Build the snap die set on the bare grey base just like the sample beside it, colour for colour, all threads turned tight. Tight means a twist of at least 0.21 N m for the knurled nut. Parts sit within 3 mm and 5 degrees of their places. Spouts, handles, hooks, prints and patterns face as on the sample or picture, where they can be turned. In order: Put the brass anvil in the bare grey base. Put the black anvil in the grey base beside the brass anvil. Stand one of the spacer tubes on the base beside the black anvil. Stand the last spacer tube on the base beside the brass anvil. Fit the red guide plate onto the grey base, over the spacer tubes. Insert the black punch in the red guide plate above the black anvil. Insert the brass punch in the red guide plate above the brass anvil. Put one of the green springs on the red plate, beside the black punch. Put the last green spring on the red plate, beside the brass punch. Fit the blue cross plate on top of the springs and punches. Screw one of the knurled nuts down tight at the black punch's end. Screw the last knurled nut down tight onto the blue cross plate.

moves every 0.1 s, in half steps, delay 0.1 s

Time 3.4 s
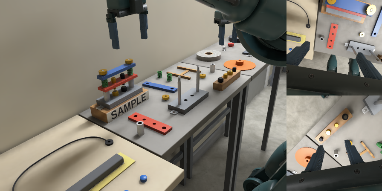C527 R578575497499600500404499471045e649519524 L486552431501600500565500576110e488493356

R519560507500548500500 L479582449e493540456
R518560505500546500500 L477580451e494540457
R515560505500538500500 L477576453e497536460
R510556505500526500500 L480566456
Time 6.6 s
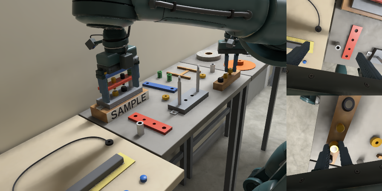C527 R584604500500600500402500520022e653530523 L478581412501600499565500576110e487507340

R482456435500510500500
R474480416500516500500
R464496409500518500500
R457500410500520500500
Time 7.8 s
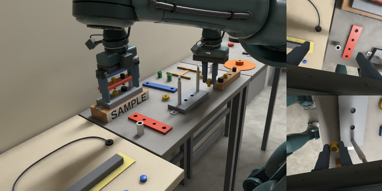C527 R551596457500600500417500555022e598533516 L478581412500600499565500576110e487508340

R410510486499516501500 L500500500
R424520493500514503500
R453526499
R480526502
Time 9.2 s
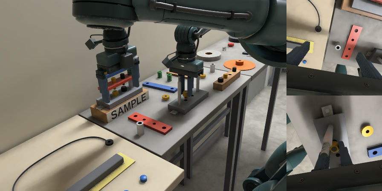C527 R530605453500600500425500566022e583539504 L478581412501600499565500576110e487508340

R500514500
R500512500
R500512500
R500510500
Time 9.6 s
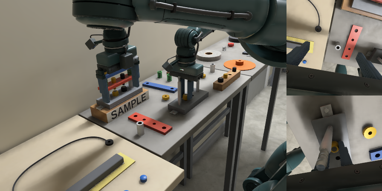C527 R530608453500600500425500566022e584540504 L478581412501600499565500576110e487508340

R500506500
hold
hold
R500502500500500500512
hold
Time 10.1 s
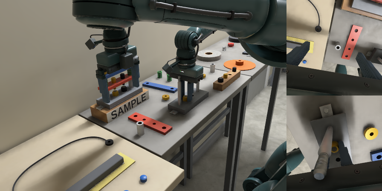C527 R530610453500600500425500566022e584541504 L478581412501600499565500576110e487508340

hold
hold
hold
hold
R500486500500500500505
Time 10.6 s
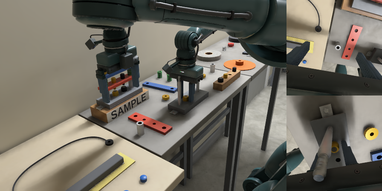C527 R530610453500600500425500566034e584541504 L478581412501600499565500576110e487508340

R503468500500502500500
R521450497501506499500
R544442493500510497500
R573456494502516496500
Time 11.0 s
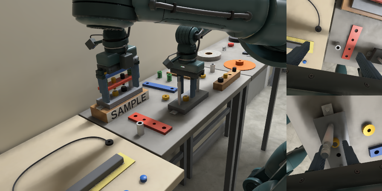C527 R531604453500600500426500567039e584538505 L478581412501600499565500576110e487508340

R592474498503520495500
R599484511503524492500
R596488527503528492500
R588488548505530493500
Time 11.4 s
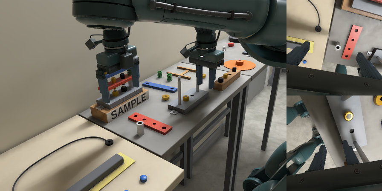C527 R549597453504600501436501577039e592535512 L478581412501600499565500576110e487508340

R576488567505530493500e583478542
R558490583503530492500
R542492592505526493500
R525500591505522493500
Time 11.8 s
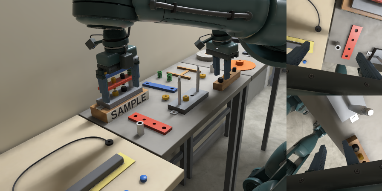C527 R566594466509600503455501589039e610531521 L478581412501600499565500576110e487508340

R512512580505518493500
R507522550503510497500
R503524521501504499500
R500514506
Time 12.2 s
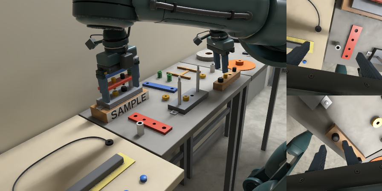C527 R569596482513599504467500595039e622531524 L478581412501600499565500576110e487508340

R499504501
hold
hold
R500514500
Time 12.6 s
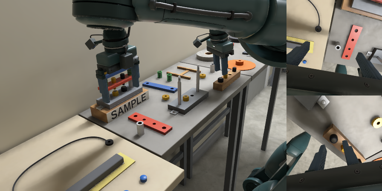C527 R569598483513599504468500595039e623532524 L478581412501600499565500576110e487508340

R500530500
R500536500
R500534500
R499526499
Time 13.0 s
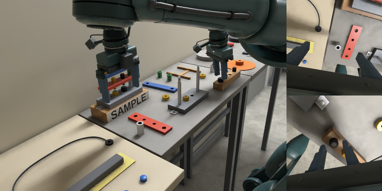C527 R569604483513599504468500595039e622534524 L478581412501600499565500576110e487508340

R499516499
hold
R501502501
hold
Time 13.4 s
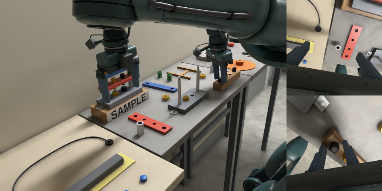C527 R569607483513599504468500595039e622536523 L478581412501600499565500576110e487508340

hold
R500500500500500500461
hold
hold
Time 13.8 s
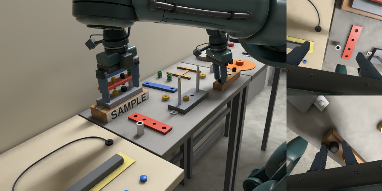C527 R569607483513599504468500595035e622536523 L478581412501600499565500576110e487508340

hold
hold
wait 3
R500484500
R500468494
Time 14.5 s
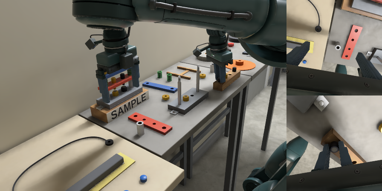C527 R569607483513599504468500595022e622536523 L478581412501600499565500576110e487508340

R500450476
R494440452
R486456424e434484486
R474480408
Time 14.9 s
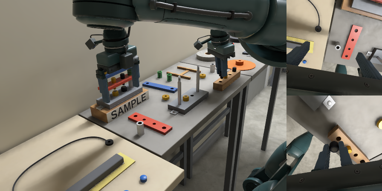C527 R569597478513599504468500595022e619533523 L478581412501600499565500576110e487508340

R453494411
R428498428
R407500459
R399502489
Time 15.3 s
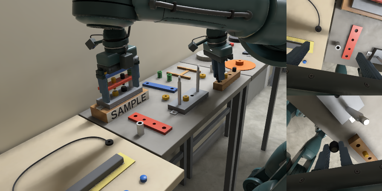C527 R561594461513599505468500595022e598533516 L478581412501600499565500576110e487507340

R405514510
R419526521
R451532520
R479530513
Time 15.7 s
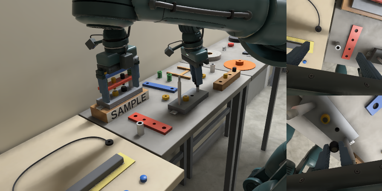C527 R539597460514599504468501595022e587535508 L478581412501600499565500576110e487507340

R497518505
hold
hold
R500512500
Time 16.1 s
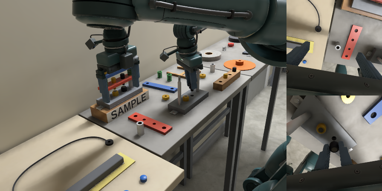C527 R537601461513599504468500595022e586537507 L478581412501600499565500576110e487507340

R500524500
R500524500
R500518500
R500514500
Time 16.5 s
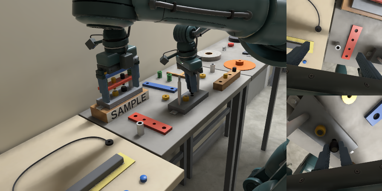C527 R537605461513599504468500595022e586539507 L478581412501600499565500576110e487507340

R500514500
R500514500
R500512500
R500508500
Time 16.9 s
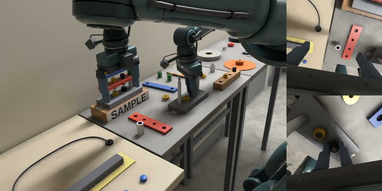C527 R537608461513599504468500595022e586540506 L478581412501600499565500576110e487507340

R500506500
hold
hold
R500502500500500500512
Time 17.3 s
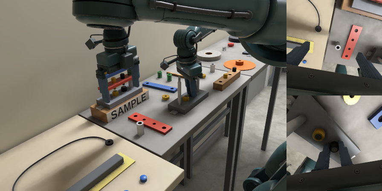C527 R537609461513599504468500595022e586541506 L478581412501600499565500576110e487507340

hold
hold
hold
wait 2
R500486500500500500504
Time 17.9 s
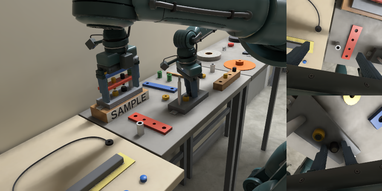C527 R537610461513599504468500595034e586541506 L478581412501600499565500576110e487507340

R500466500
R500436503
R503412506501500501500
R508398515
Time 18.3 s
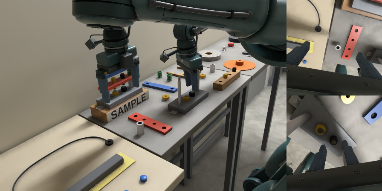C527 R537600461513599504468500595038e586537507 L478581412501600499565500576110e487507340

R514398525499500501500
R523408544499500501500
R533424561500500503500
R542452577498500504500
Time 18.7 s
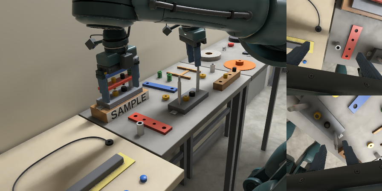C527 R541579469511599504468500595038e592526512 L478581412501600499565500576110e487507340

R549480588498500504500
R550506592498500504500
R549522591498500504500
R547534589498500504500e592508522
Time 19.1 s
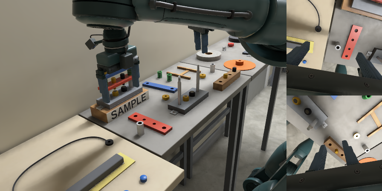C527 R551576488507600502468500595038e610524522 L478581412501600499565500576110e487507340

R547540589498500504500
R546542588498500504500
R547542586498500504500
R547542586498500504500
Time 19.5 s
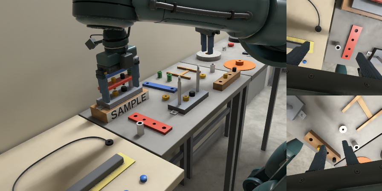C527 R561584507503600501468500595038e630527525 L478581412501600499565500576110e487508340

R546544585500500506500
R541548576
R533550564500500503500
R521544538
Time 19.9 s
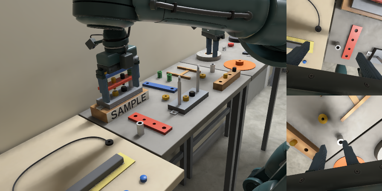C527 R569593523500600500468500595038e644530525 L478581412501600499565500576110e487508340

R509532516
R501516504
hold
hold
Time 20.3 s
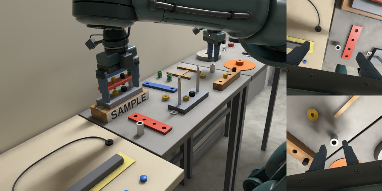C527 R572600528500600500468500595038e646532524 L478581412501600499565500576110e487508340

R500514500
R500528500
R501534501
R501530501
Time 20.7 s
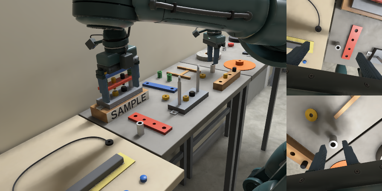C527 R572604528500600500468500595038e646533524 L478581412501600499565500576110e487508340

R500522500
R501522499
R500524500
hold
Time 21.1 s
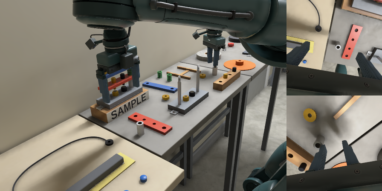C527 R572605528499600499468500595038e646534524 L478581412500600500565500576110e487507340

hold
R500512500
R501496499
R500468492e511480501
R501444480
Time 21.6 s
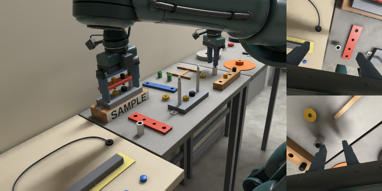C527 R572605528500600499468501595038e646534524 L478581412501600499565500576110e487508340

R499456460
R500486449
R501510465
R501520486
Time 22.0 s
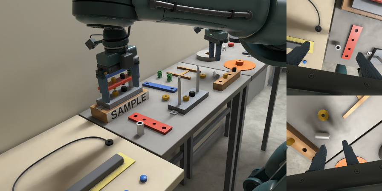C527 R572597521500600500468500595038e647531524 L478581412501600499565500576110e487507340

R500514497
hold
hold
R499500499496492501500
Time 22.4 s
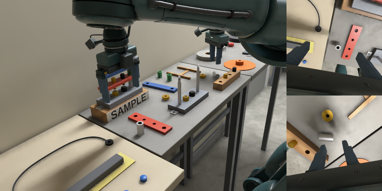C527 R572600519500600500468500595038e647532524 L478581412501600499565500576110e487507340

R500500497490480501500
R500500494481462503500
R500498492474448504500
R500496492470440508500
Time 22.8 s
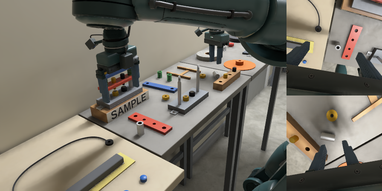C527 R572600518499600492454506588038e647532524 L478581412501600499565500576110e487507340

R499496490468436512500
R501498489469434517500
R501496489469436519500
R500496492467438524500
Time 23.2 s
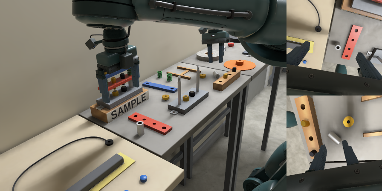C527 R573599516500595470418517555038e646534524 L478581412501600499565500576110e487507340

R500496492467440526500
R500502492471446528500
R500510492476454527500
R500522494483470517500e486512499
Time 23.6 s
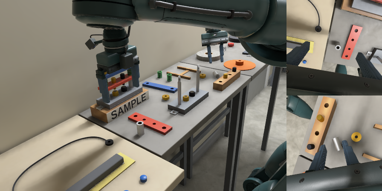C527 R573598514501587451402510516038e644537524 L478581412501600499565500576110e487507340

R500526497492486509500
R500518500
hold
hold
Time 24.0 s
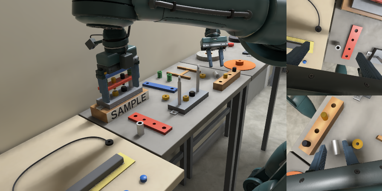C527 R573603513501582442400499497038e642540523 L478581412501600499565500576110e487507340

hold
R500516500500504500500
R501534501500506500500
R501542501499506499500
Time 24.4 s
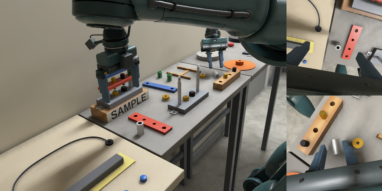C527 R573605513500582443400499499038e642540523 L478581412501600499565500576110e487507340

R499540501
R500530500
R501520499
R500510500
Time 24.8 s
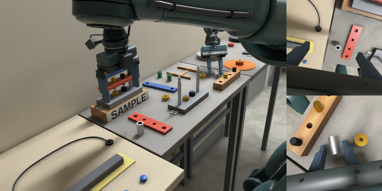C527 R573613514499582442400499501038e641543523 L478581412501600499565500576110e487507340

hold
hold
hold
R500498500500500500462
hold
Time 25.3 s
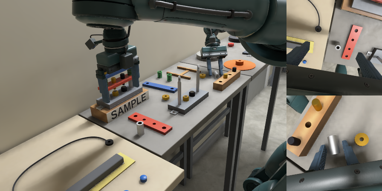C527 R573614514499582442400499501038e640544522 L478581412501600499565500576110e487507340

R500500500
hold
hold
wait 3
R500484500
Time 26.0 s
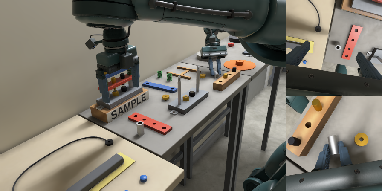C527 R573613514499582442400499501021e641544522 L478581412501600499565500576110e487507340

R497468497502504496500
R488448484498524480500
R481438469494542463500
R474442459493554450500
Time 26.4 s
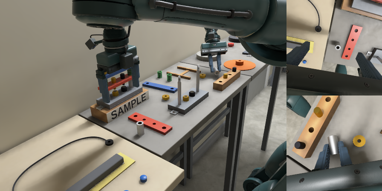C527 R572607512500582442401506508021e641542523 L478581412501600499565500576110e486507340

R470454454493562442500
R469460453495564437500e461480505
R469460453497564436500
R467460451498562435500
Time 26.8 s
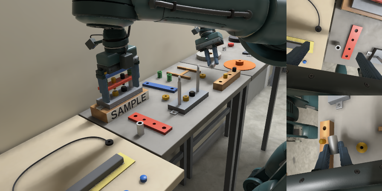C527 R566596503506577437424544547021e635538524 L478581412501600499565500576110e486507340

R469462450500562433500
R469460453501562435500
R470458454502560434500
R470458452504558432500
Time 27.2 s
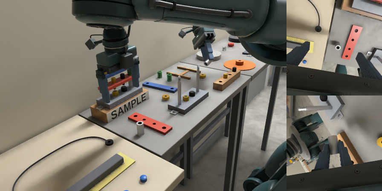C527 R559588492512572432480569570021e626534524 L478581412501600499565500576110e486507340

R469460453505556431500
R469460453506556428500e451470493
R469460453507554430500e448466490
R469460453508552428500
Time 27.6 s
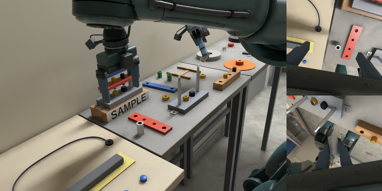C527 R552579482519567428545559567021e616529523 L478581412501600499565500576110e487508340

R469462453510552430500
R471472456511548431500
R474480462509540438500
R483500475507526459500
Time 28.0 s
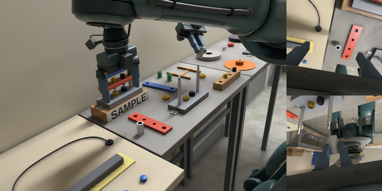C527 R546571471524560424588519543021e606523520 L478581412501600499565500576110e486507340

R494518490502512482500
R500516497500504494500
R500506500
hold
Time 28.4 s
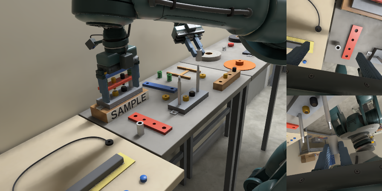C527 R544573468526557422595500532021e602523518 L478581412501600499565500576110e486507340

hold
R500512500
R499524499
R499526499
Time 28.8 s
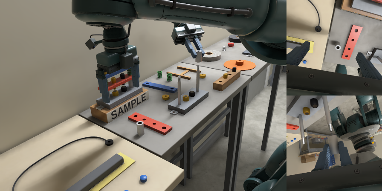C527 R543575468526558423595500532021e602523518 L478581412501600499565500576110e486507340

R500524500
R500530500
R500538500
R500550500
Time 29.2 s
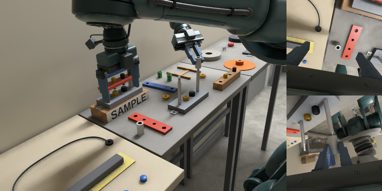C527 R543581468526558423595500532021e601527518 L478581412501600499565500576110e486507340

R500560500501502501500
R500568500
R500568500500500500500
R500562500
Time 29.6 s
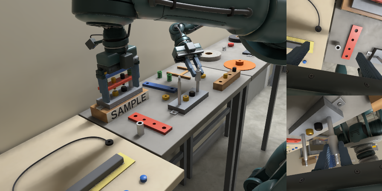C527 R543594468525558423595501532021e599533516 L478581412501600499565500576110e486507340

R500554500
R500536500
R500520500
R500508500
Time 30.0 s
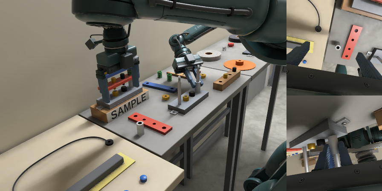C527 R543604468526558423595501532021e597540514 L478581412501600499565500576110e486507340

hold
R500502500
hold
R500502500500500500512
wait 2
